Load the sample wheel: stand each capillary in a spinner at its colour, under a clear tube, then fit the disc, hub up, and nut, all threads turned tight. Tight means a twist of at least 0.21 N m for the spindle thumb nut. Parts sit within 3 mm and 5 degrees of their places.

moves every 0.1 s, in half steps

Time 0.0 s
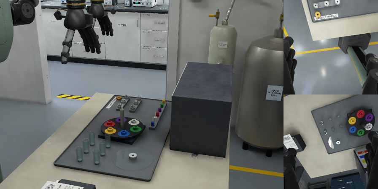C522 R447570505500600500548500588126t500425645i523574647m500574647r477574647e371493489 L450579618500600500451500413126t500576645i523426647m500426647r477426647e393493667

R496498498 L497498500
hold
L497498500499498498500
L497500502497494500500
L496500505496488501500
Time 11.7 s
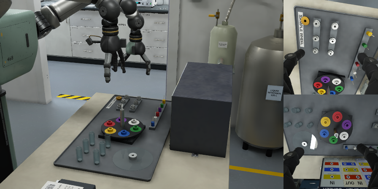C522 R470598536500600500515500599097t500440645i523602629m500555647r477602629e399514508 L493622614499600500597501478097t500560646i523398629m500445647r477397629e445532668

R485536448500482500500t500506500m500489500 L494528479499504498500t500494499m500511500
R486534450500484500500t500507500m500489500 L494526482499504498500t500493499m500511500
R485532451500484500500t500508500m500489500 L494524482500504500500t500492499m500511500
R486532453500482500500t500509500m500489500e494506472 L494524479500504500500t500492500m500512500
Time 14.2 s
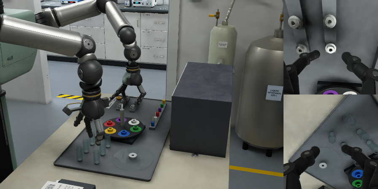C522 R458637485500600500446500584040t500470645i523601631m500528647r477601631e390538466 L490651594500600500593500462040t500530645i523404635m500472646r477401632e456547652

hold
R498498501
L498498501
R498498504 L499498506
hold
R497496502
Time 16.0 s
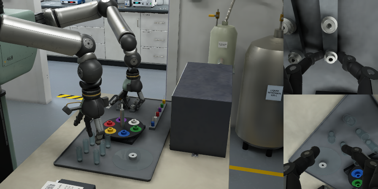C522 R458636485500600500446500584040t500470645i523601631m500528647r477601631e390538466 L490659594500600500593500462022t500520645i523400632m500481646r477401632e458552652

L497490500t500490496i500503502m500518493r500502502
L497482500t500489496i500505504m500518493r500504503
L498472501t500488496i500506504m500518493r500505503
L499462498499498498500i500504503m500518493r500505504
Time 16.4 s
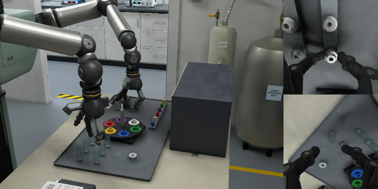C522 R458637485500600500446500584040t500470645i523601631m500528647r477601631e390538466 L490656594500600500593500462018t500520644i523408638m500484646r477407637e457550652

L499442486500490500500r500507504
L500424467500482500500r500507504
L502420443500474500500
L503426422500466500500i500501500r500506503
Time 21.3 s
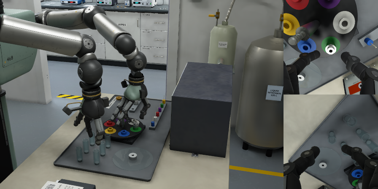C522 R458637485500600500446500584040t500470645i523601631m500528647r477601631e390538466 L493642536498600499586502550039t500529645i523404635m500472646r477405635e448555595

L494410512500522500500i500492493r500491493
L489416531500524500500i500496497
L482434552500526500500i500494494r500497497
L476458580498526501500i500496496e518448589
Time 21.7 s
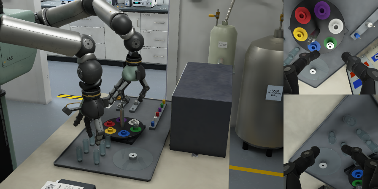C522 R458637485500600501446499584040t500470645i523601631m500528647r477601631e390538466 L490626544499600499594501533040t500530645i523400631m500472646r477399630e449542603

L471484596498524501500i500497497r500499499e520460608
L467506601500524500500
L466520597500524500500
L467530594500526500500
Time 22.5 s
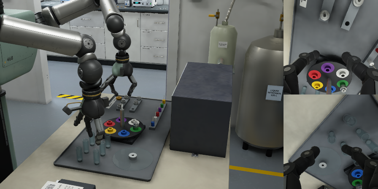C522 R458637485500600500446500584040t500470645i523601631m500528647r477601631e390538466 L478638585500600499600500496040t500530645i523398629m500472646r477398629e454538649

L473556579500524500500e496522561
L476558567500526500500e497520548
L482554549500526500500e503532536
L489540529500520500500e507540522
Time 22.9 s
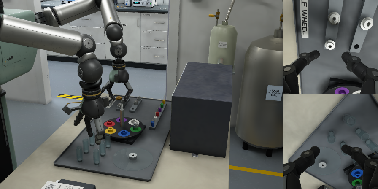C522 R458636485500600500446500584040t500470645i523601631m500528647r477601631e390538466 L474650598500600499597500477040t500530645i523398629m500472646r477398629e453544661

L494526512500514500500e506528508
L497512502500508500500e504514499
hold
hold
hold
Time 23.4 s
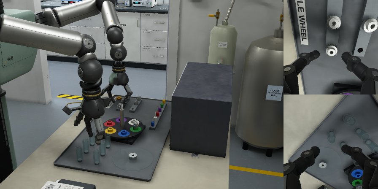C522 R458636485500600500446500584040t500470645i523601631m500528647r477601631e390538466 L473653599500600499596500472040t500530645i523398629m500472646r477398629e454548663

hold
hold
L500498497
L499498496
hold
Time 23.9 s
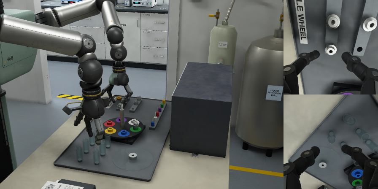C522 R458636485500600500446500584040t500470645i523601631m500528647r477601631e390538466 L474653598500600499596500472040t500530645i523398629m500472646r477398629e454547662

hold
L498508501
L500520503t500496500m500503500
L498524501t500493500m500506500
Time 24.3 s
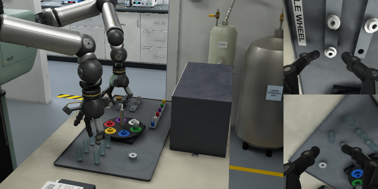C522 R458636485500600500446500584040t500470645i523601631m500528647r477601631e390538466 L474656598500600499596500472038t500528645i523398629m500473646r477398629e454549662

L498522501t500490500m500510500
L498516501t500490500m500511500
L498508501t500497499i500501501m500504499r500501501
Lt500493498i500504504m500510497r500504503
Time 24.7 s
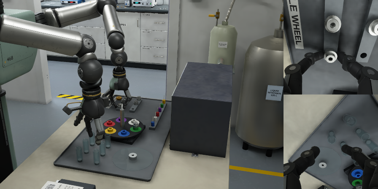C522 R458636485500600500446500584040t500470645i523601631m500528647r477601631e390538466 L474659598500600499596500472022t500520645i523398629m500481646r477398629e455551661

Lt500489496i500506505m500516494r500506505
Lt500488496i500506505m500517494r500506505
L497498500t500488496i500506505m500517494r500506505
L497490500i500506505r500507505
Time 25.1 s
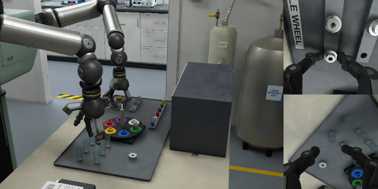C522 R458636485500600500446500584040t500470645i523601631m500528647r477601631e390538466 L474659598499600499596500472018t500519644i523404635m500483646r477405635e455551661

L498482501i500507505r500507504
L498474501r500507504
L498464497r500507504
L498450478i500504502r500506503
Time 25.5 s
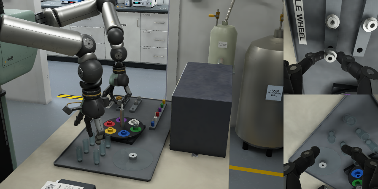C522 R458636485500600500446500584040t500470645i523601631m500528647r477601631e390538466 L474653597500600499596500472018t500518644i523411640m500482646r477414640e454548662

L499440456500502500500i500504503r500506503
L497440431i500505503r500505503
L491446413502504499500e506466420
L483454402i500500499r500504502e503468409
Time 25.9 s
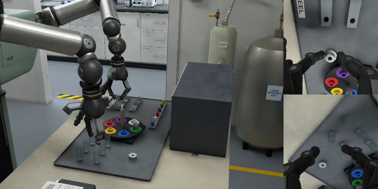C522 R458636485500600500446500584040t500470645i523601631m500528647r477601631e390538466 L473640581500600499595500470018t500518644i523417643m500482646r477419644e455541651

L476460400500504500500i500500499
L469466400i500502501r500503501
L467472402500502500500i500505502
L469480400500504500500
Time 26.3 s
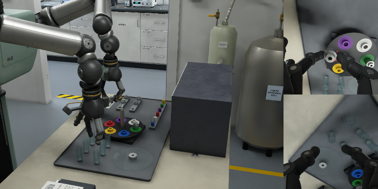C522 R458636485500600500446500584040t500470645i523601631m500528647r477601631e390538466 L466634559500600500595500468018t500518644i523419644m500482646r477422645e454538631

L478484396
L502492398499502498500i500502501
L527500404499504498500e473512397
L553514418e471524401
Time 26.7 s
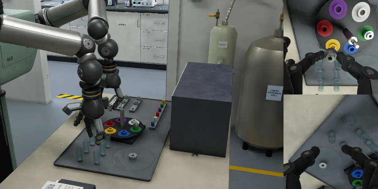C522 R458637485500600500446500584040t500470645i523601631m500528647r477601631e390538466 L469633536499600500594500465018t500518644i523422645m500482646r477422645e450539609

L568528435499502498500e473542407
L561544455497504500500e481552423
L545554473
L524546492499502498500
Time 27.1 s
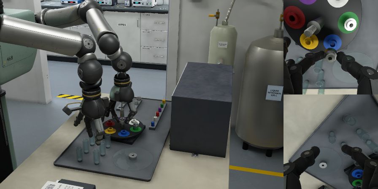C522 R458637485500600500446500584040t500470645i523601631m500528647r477601631e390538466 L481643527499600499593501463018t500518644i523422645m500482646r477422645e445549592

L507532502499502498500
L501514504
L498504504
hold
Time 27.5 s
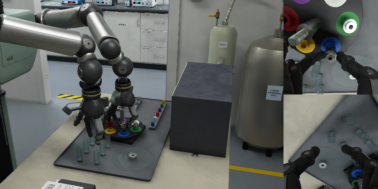C522 R458636485500600500446500584040t500470645i523601631m500528647r477601631e390538466 L481647527499600499593500462018t500518644i523422645m500482646r477422645e445552591

hold
L498498504
hold
L498498507
L496498508
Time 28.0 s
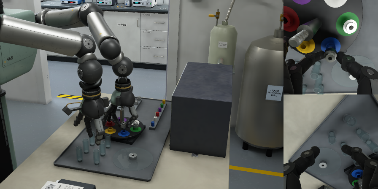C522 R458637485500600500446500584040t500470645i523601631m500528647r477601631e390538466 L481647527500600499593500462018t500518644i523422645m500482646r477422645e445552591

L498498507
hold
hold
hold
L498500501502500503500
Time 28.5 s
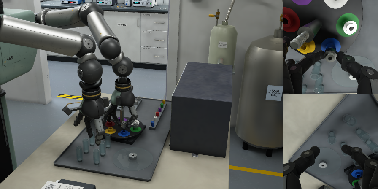C522 R458637485500600500446500584040t500470645i523601631m500528647r477601631e390538466 L481647527499600499593500462018t500518644i523422645m500482646r477422645e446552592

L499502498503500508500
L498506497502500506500
L498510501
L498514504
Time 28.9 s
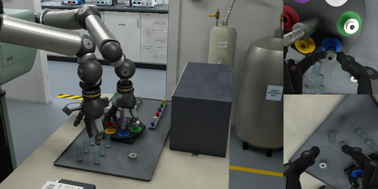C522 R458637484500600500446500584040t500470645i523601631m500528647r477601631e390538466 L481648526496600501593504462018t500518644i523422645m500482646r477422645e444554587

L498516504
L498514504
L498510504
hold
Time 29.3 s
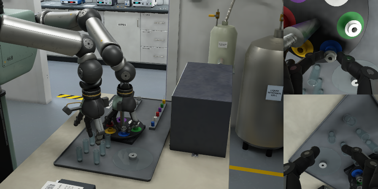C522 R458637485500600500446500584040t500470645i523601631m500528647r477601631e390538466 L481652526496600501593504462018t500518644i523422645m500482646r477422645e444557587

hold
hold
L498500504500498500500t500492497m500514495
L498500504500496500500t500497499m500505498
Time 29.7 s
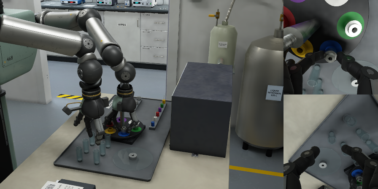C522 R458637485500600500446500584040t500470645i523601631m500528647r477601631e390538466 L481652527496600501593504463018t500518644i523422645m500482646r477422645e444557587

Lt500501500m500499500
hold
Lt500501500
L497498502t500501500m500500499
L497492502t500504500i500497499m500497500r500497499
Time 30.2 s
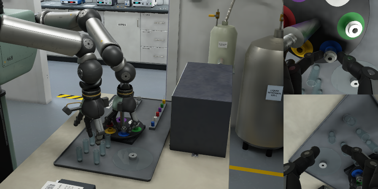C522 R458637485500600500446500584040t500470645i523601631m500528647r477601631e390538466 L481652526496600501593504464022t500520644i523422645m500480646r477422645e444557587

L498484504t500509500i500490495m500493500r500490495
L498464504500498500500t500509501i500485491m500492501r500487493
L496442505499496498500i500484490r500486492
L495420506499494498500i500487491r500488492
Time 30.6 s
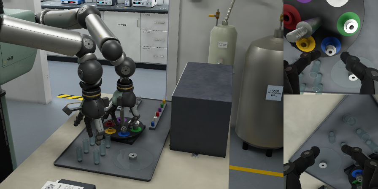C522 R458637485500600500446500584040t500470645i523601631m500528647r477601631e390538466 L481645526496600501594504465038t500528645i523408637m500473646r477410638e444552588

L495410514500494500500t500502500i500490493r500490493
L487424535500494500500i500494495r500492494
L478444560500492500500r500494495
L480468586500492500500i500498498e525450592
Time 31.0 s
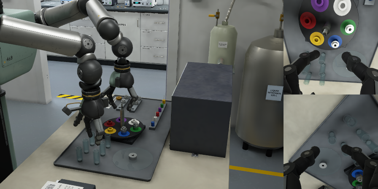C522 R458637484500600501446499584040t500470645i523601631m500528647r477601631e390538466 L479628533497600500595503470040t500530645i523399630m500472647r477399631e446540599

L484490601500492500500e524460600
L494508606500492500500
L505518602500494500500
L518528602500494500500
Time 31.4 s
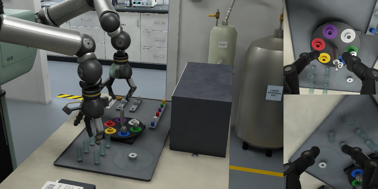C522 R458636485500600500446500584040t500470645i523601631m500528647r477601631e390538466 L478629555498600500597502476040t500530645i523398629m500472647r477398629e452535622

L526532599500494500500
L529534596502492499500
L529536594502492499500
L527538590500494500500
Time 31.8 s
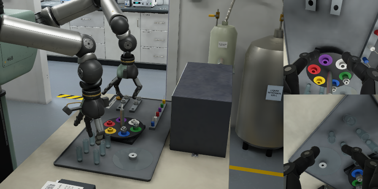C522 R458637485500600500446500584040t500470645i523601631m500528647r477601631e390538466 L485637576498600500598502481041t500530645i523398629m500472647r477398629e455539640

L527540590500494500500
L524544593499492498500
L520544588499492498500
L516540579502494499500
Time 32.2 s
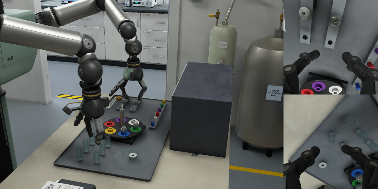C522 R458636485500600500446500584040t500470645i523601631m500528647r477601631e390538466 L491647596499600499599501487041t500530645i523398629m500472647r477398629e455545655

L511534567502494499500
L505524546499494498500
L502516529499494498500
L499506511
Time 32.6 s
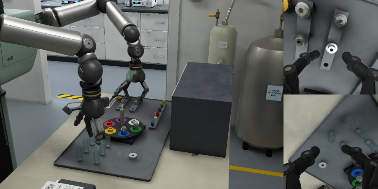C522 R458636485500600500446500584040t500470645i523601631m500528647r477601631e390538466 L493653607500600499600500491041t500530645i523398629m500472647r477398629e454548663

L498500501
hold
hold
hold
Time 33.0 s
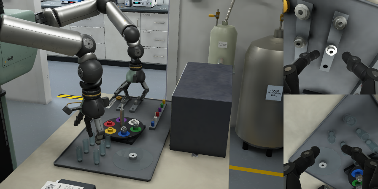C522 R458636485500600500446500584040t500470645i523601631m500528647r477601631e390538466 L493653607500600499600500491041t500530645i523398629m500472647r477398629e454549663

hold
L496498498
L498498497
L498498497
hold
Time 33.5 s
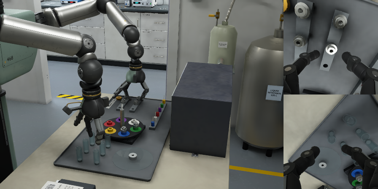C522 R458636485500600500446500584040t500470645i523601631m500528647r477601631e390538466 L493653607500600499600500491041t500530645i523398629m500472647r477398629e454549663

hold
hold
L500508503t500497500m500503500e506520498
L500520503t500493500m500507500e507528499
L498526504t500490500m500510500e508528497
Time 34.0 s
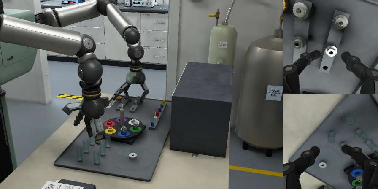C522 R458637485500600500446500584040t500470645i523601631m500528647r477601631e390538466 L493656607500600499600500491036t500528645i523398629m500474647r477398629e455552663

L500522503m500507500e508526494
L498514501t500496499i500501501m500506498r500501501e505516496
L496508501t500499500i500499500m500501500r500499500e504510495
Lt500497500
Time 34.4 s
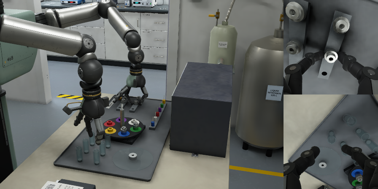C522 R458637485500600500446500584040t500470645i523601631m500528647r477601631e390538466 L493659607500600499600500491022t500521645i523397629m500482646r477397629e455555664

L498500501t500496499i500501501m500504499r500501501
Lt500492497i500504503m500512496r500504504
L498498501t500488495i500506505m500519492r500506505
L497490500i500507506r500508506
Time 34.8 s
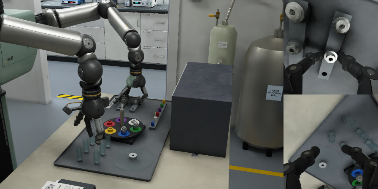C522 R458636485500600500446500584040t500470645i523601631m500528647r477601631e390538466 L493659607500600499600500491019t500519644i523403634m500483646r477401632e455555664

L497482500t500489496i500506504m500518493
L498472501i500504503r500507505
L498466497i500504502r500507504
L490468480i500505503r500507504
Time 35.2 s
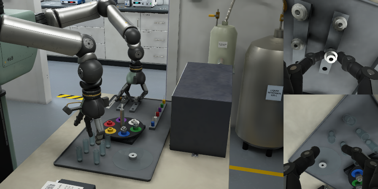C522 R458636485500600500446500584040t500470645i523601631m500528647r477601631e390538466 L493654607500600499600500492018t500519644i523409639m500483646r477410639e455553664

L481470462r500507504
L471468439503498500500i500505503r500507504
L458464423i500505503r500507504e509472443
L449462418500498500500e504468444
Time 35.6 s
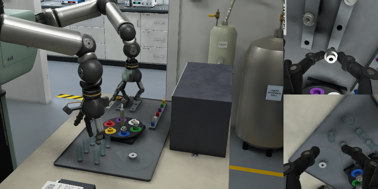C522 R458636485500600500446500584040t500470645i523601631m500528647r477601631e390538466 L487647595500600500600500493018t500519644i523415642m500483646r477418643e456548656

L442464421500496500500
L436466423
L434468425500498500500
L434472427500498500500e500484442
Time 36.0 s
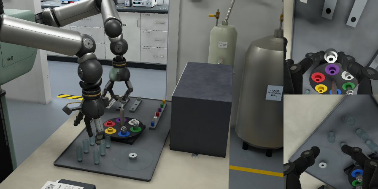C522 R458636485500600500446500584040t500470645i523601631m500528647r477601631e390538466 L474640577500600500600500495018t500519644i523417643m500483646r477421645e456544645

L434474425498496501500e494474436
L441474417e493478425
L454480414500498500500e492490418
L473488407500498500500
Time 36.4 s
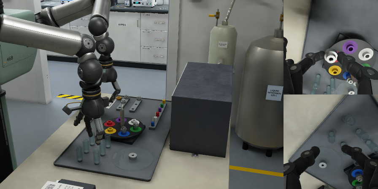C522 R458636485500600500446500584040t500470645i523601631m500528647r477601631e390538466 L461635559500600500600500497018t500519644i523417643m500483646r477421645e455539629

L495496402500498500500
L518508405499496498500
L531520413
L531536436497498500500
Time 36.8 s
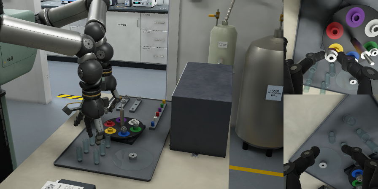C522 R458637485500600500446500584040t500470645i523601631m500528647r477601631e390538466 L464637538500600500600500499018t500519644i523417643m500484645r477421645e451543608

L522548463
L511542484499498498500
L503528498499498498500
L500512503
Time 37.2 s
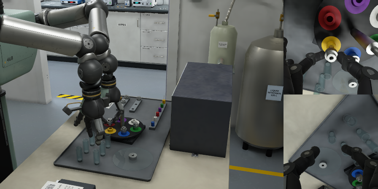C522 R458637485500600500446500584040t500470645i523601631m500528647r477601631e390538466 L467646532500600500600500501018t500519644i523417643m500484645r477421645e450549601

hold
hold
hold
hold
L499498506
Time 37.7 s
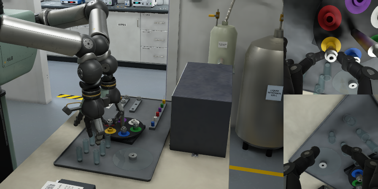C522 R458637485500600500446500584040t500470645i523601631m500528647r477601631e390538466 L467646532500600499600500501018t500519644i523417643m500484645r477421645e450550601

hold
hold
hold
L498500501503500498500
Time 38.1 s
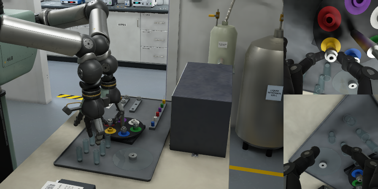C522 R458637485500600500446500584040t500470645i523601631m500528647r477601631e390538466 L467646533500600499600500501018t500519644i523417643m500484645r477421645e451550602

L497504500506500495500
L497508500505500496500
L497510502
L498512504
